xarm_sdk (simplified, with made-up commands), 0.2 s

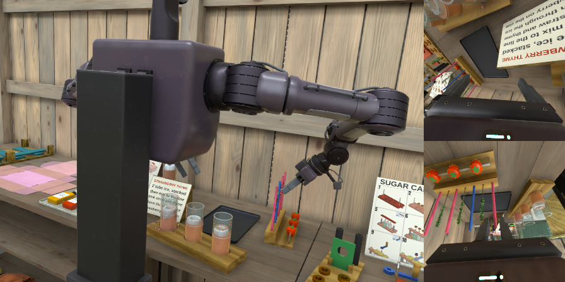R 465 -244 210, -3 67 -74, -100 -4 0, 22. L 466 150 186, 21 -53 -82, 47 79 -39, 110. Base. Camera -614 -506 570, 87 46 -19, 48 -88 7
right.set_servo_cartesian([464.9, -244.0, 209.8, 179.6, 42.0, -88.0])
right.set_gripper_position(167)
left.set_servo_cartesian([466.3, 150.4, 185.5, -154.5, 24.5, 160.3])
left.set_gripper_position(849)
base.move(0.0, 0.0, 0.0)

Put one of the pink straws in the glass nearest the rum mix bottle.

right.set_servo_cartesian([463.9, -234.5, 201.0, 180.2, 42.0, -88.1])
